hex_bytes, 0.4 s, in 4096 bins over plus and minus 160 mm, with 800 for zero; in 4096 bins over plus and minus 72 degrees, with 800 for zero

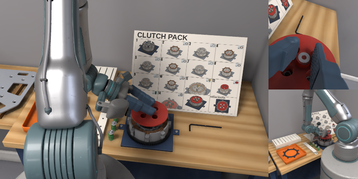R 58 639 657, 87 47 -12, -13 -1 -99, 24. Camera 754, 0 64 77, 100 0 0

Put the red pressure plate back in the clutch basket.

7E77FF815800800800FFF
